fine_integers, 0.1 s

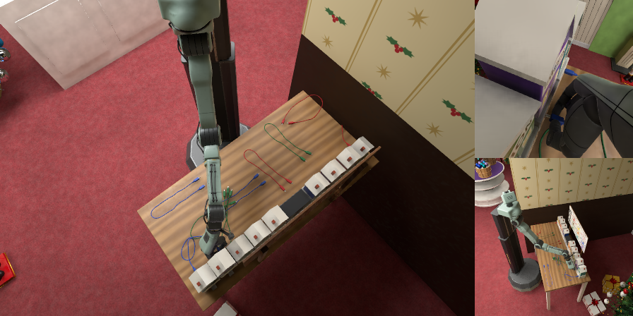R 785 45 26, 16 36 -92, 61 -77 -20, 0, tips 18 42 129, 24 68 131, 8 55 75, -13 51 67. Base. Camera 920 182 1485, -38 -3 -92, 1 100 -4
78514,4520,2643,-26695,-8795,-3881,10,1850,4215,12942,2438,6817,13091,793,5454,7520,-1344,5139,6721,0,0,0

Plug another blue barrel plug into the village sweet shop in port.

79118,5093,2735,-26693,-8813,-3908,0,2483,6173,11920,2797,5204,12099,795,5379,7549,-1340,5084,6744,2,0,3
